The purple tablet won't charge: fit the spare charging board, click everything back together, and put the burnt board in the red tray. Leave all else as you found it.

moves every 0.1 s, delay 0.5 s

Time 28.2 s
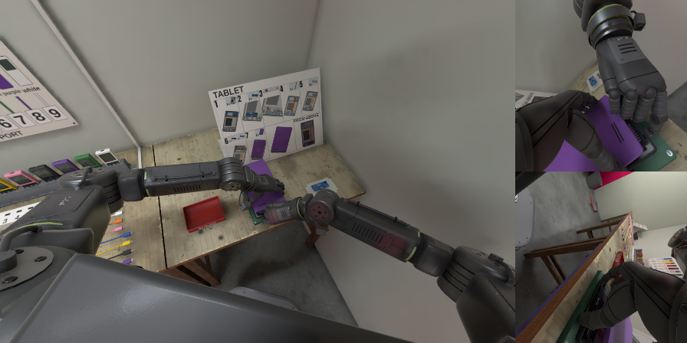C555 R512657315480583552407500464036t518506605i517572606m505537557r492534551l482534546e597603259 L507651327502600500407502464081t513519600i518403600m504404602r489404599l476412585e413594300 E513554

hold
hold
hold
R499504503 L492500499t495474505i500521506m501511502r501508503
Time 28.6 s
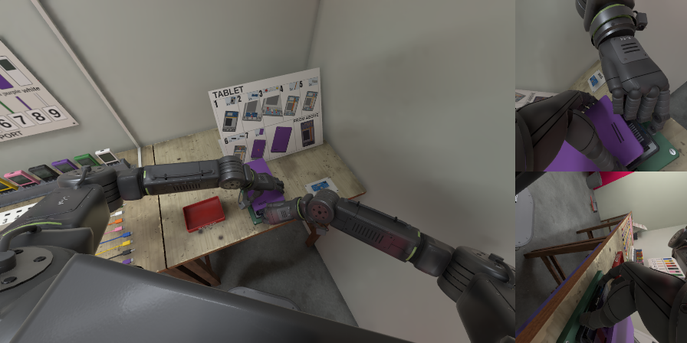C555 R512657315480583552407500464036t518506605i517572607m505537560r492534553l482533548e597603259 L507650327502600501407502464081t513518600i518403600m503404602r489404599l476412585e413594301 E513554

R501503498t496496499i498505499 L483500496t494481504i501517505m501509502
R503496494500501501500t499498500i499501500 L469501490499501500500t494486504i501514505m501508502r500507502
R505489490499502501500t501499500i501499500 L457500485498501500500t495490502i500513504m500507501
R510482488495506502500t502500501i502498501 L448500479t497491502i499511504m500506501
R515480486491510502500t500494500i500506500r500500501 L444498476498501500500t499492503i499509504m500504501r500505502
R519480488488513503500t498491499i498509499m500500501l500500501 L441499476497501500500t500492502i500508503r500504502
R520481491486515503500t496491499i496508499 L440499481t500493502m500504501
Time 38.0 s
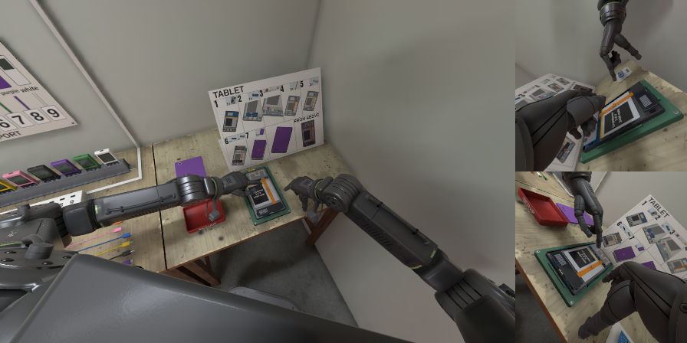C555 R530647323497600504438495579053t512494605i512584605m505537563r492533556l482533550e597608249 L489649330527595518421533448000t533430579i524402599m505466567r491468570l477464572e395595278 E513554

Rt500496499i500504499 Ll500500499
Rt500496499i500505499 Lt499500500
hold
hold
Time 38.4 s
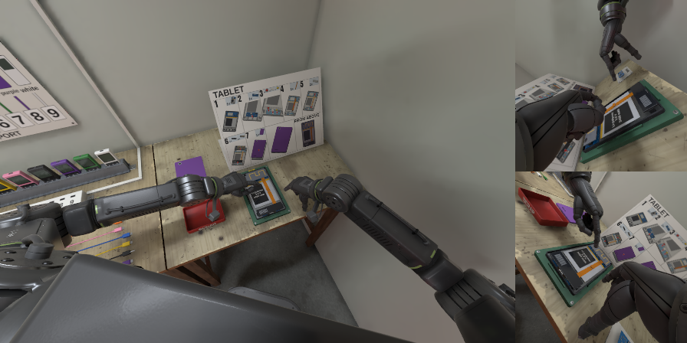C555 R530647323497600504438495579053t512494605i512584605m505537563r492533556l482533550e597608249 L489649330527595518421533448000t528433579i524408602m505467555r492469551l482469548e395595278 E513554

hold
hold
R499497502500501500500 L500507499
R497496507500502500500t500503501i500497501 L501516499
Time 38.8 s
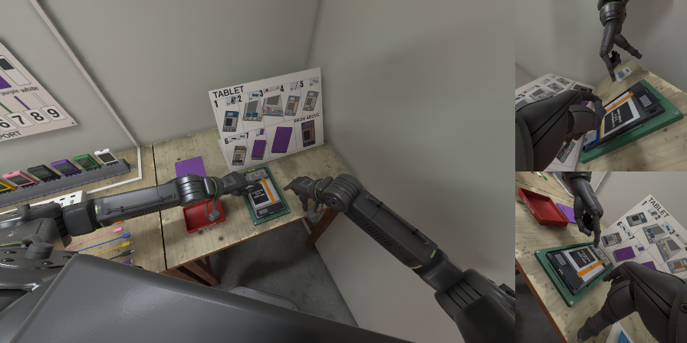C555 R530647323497600504438495579058t513491604i512587604m505537563r492533556l482533550e597608249 L489649330527595518421533448000t528434580i524408602m505466553r492469549l481469546e395595278 E513554

R490500520500506500500t500508501i500492499 L501525498
R483506533499511499500t500510498i500488493 L501529498
R477512546499515499500t500512493i500488489 L500527499
R472514553499517499500t500512487i500490487 L500522499
R465514553499516499500t500510488i500497494 L500517499
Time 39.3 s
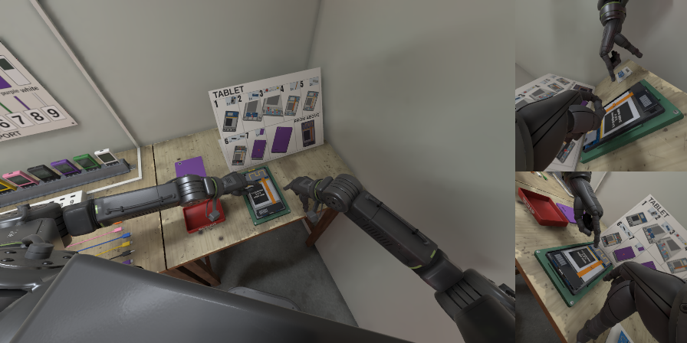C555 R530647323497600504439495579060t512489603i512587604m505537563r492533556l482533550e597608250 L489650330527595518421533448000t527434579i524408602m505466553r492469549l481469546e395596278 E513554

R458512548500515499500t500504493i501497496 L500514499
R449508536501511499500t500503497i500498499
R444505523t500501500i500499499 L500507499
R450504513t500505499i500496499m500500498r500500498l500500499
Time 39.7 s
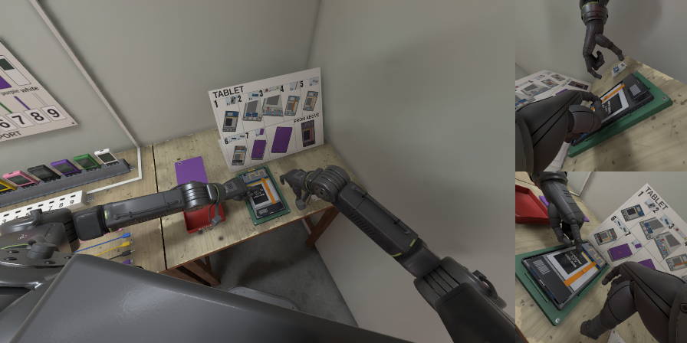C555 R524649335498600502449497586039t513502600i512572597m505537563r492533556l482533550e584611259 L489659330527595518421533448000t527434579i524408602m505466553r492469549l481469546e398600277 E513554

R462505506501501500500t500501500i500499500m500499500r500501500l500499500
R478504502
R490502500t500499500m500500501r500500501 Li500507503
hold
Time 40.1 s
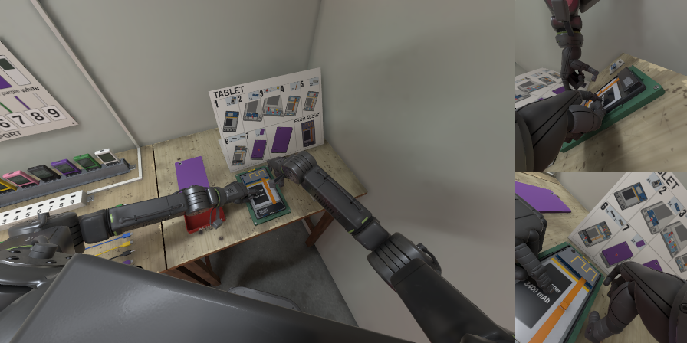C555 R511653350499600501463498593030t513510591i513568591m505537563r492533556l482533550e565611270 L490663330529594519421534448000t527434579i524403600m505466553r492469549l481469546e399601276 E513554

Li499508503
Li499509503
hold
Lt500501500
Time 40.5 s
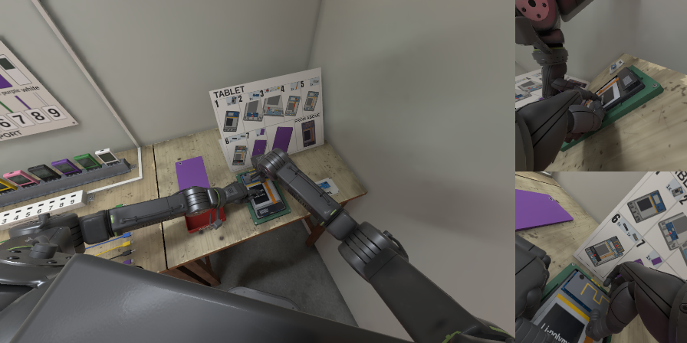C555 R499655353499600502464498593027t513512591i513566591m505536562r492534555l482533550e557610273 L490663330529594519422535449000t527434579i525402599m505466553r492469549l481469546e399602276 E513554

Li499509504
Li499510504
hold
Li499511504
Li499511505
Li499512505
Lt500499500i499513505
Li499515505
Li499515505
R502500501 Li499516505
hold
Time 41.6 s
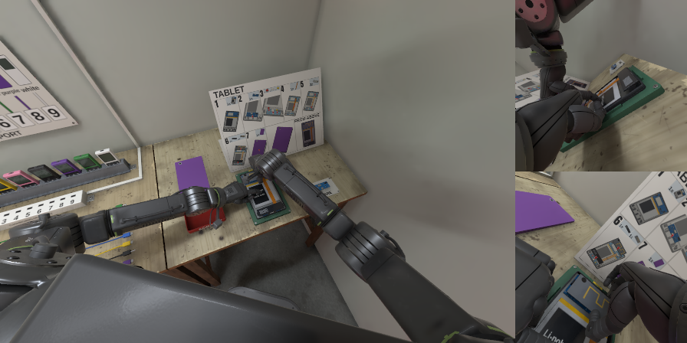C555 R498655353499600502464498593028t513511591i513567591m505537563r492534556l482532550e556610273 L490663330530594519422535449000t527435579i524404601m505466553r492469549l481469546e399602276 E513554

Li498516505
Li498517505
hold
Li498517505
Li498518505
R501502499
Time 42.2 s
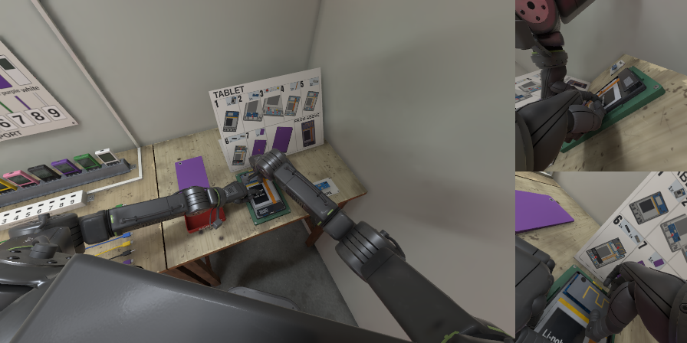C555 R498655353499600502464498593028t513511591i513567591m505537563r492534556l482532550e556610273 L490662330530594519422535449000t527434579i525405601m505466553r492469549l481469546e399602276 E513554

R501507499
R500511499e499499501 Li498518505
R500513499e500498502
R501510500e501497503 Li498519505
hold
R501502500
hold
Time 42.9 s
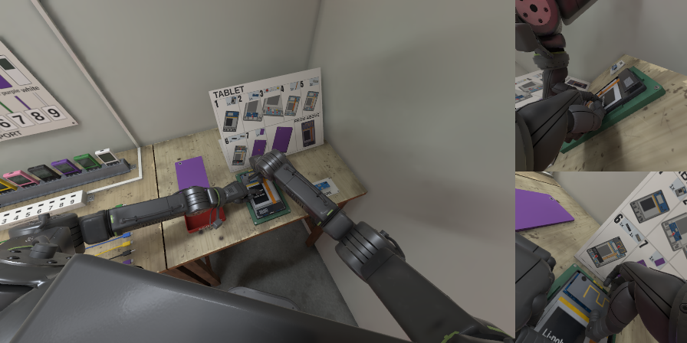C555 R498656353499600502464498593028t513511591i513567591m505537563r492534556l482532550e556610273 L490662330530593519422536449000t527434579i524406601m505466553r492469549l481469546e399602276 E513554

hold
Rt501505500i501495500 Li498520504
hold
Rt501505500
